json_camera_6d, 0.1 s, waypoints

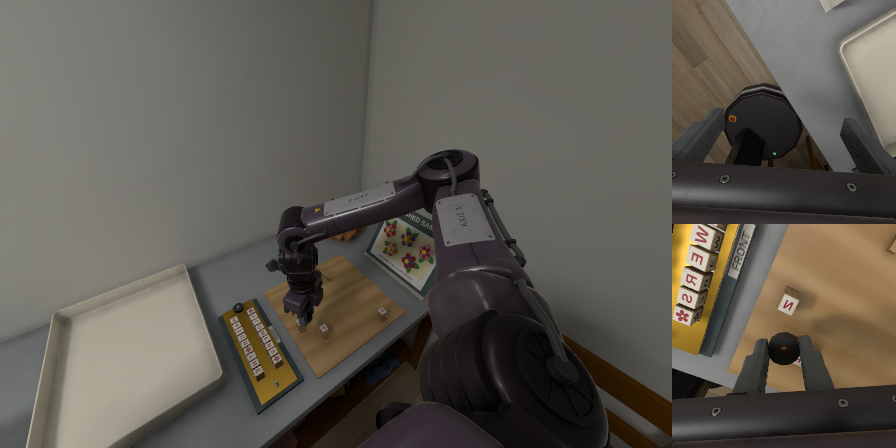R -77 240 662, 0 81 58, 39 -54 75, 28. L -469 326 191, 0 82 57, -1 -57 82, 110. Base. Camera 670, 0 -82 -58
{"right": {"position": [-0.077, 0.240, 0.662], "rotation": [-0.922, -0.224, 0.314, 0.386, -0.536, 0.750], "gripper": 0.028}, "left": {"position": [-0.469, 0.326, 0.191], "rotation": [-1.000, 0.002, -0.005, -0.006, -0.574, 0.819], "gripper": 0.110}, "base": [0.000, 0.000, 0.000]}

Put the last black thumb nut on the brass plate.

{"right": {"position": [-0.095, 0.263, 0.631], "rotation": [-1.000, -0.018, 0.024, 0.030, -0.577, 0.816], "gripper": 0.000}, "left": {"position": [-0.469, 0.327, 0.191], "rotation": [-1.000, 0.001, 0.002, 0.001, -0.574, 0.819], "gripper": 0.110}, "base": [0.000, 0.000, 0.000]}
